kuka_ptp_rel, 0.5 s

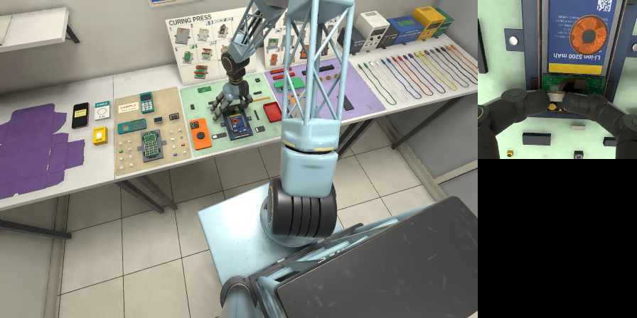R joints 27 42 23 115 -31 30 -64, 644 -84 23, -1 0 -100, 12 99 0, 13, tips 0 -20 158, 30 113 166, 0 15 160, -30 113 166. Torso joints 502. Base. Camera -1 178 831, 42 -18 -89, -39 -92 0

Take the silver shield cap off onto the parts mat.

PTP_REL {A1 0.16, A2 -0.26, A3 0.21, A4 0.01, A5 0.18, A6 0.29, A7 -0.15}
GRIP(0.0)
SET_thumb({thumb_x 0.0, thumb_y 1.1, thumb_z 0.0})
SET_index({index_x 0.0, index_y -11.2, index_z 6.7})
SET_middle({middle_x 0.0, middle_y -1.0, middle_z 0.1})
SET_ring({ring_x 0.0, ring_y -11.1, ring_z 6.6})
